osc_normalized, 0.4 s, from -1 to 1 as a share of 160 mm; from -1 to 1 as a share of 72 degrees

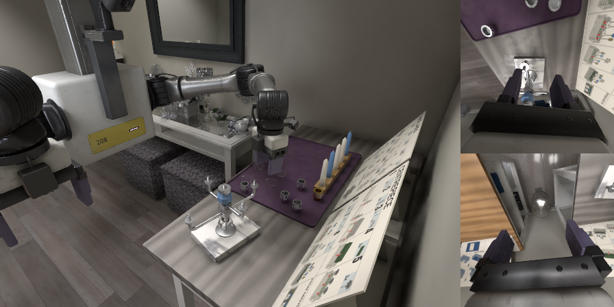R 500 -340 332, 0 0 -100, 0 100 0, 94. L 599 149 213, -1 0 -100, 92 -39 0, 52. Base. Camera 905 -400 593, -55 68 -48, 79 62 -2

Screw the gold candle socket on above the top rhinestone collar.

[0.000, 0.000, 0.000, 0.000, 0.000, 0.000, -1.00, 0.213, 0.438, -0.277, -0.002, -0.004, 0.213, -0.10, 0.000, 0.000, 0.000]
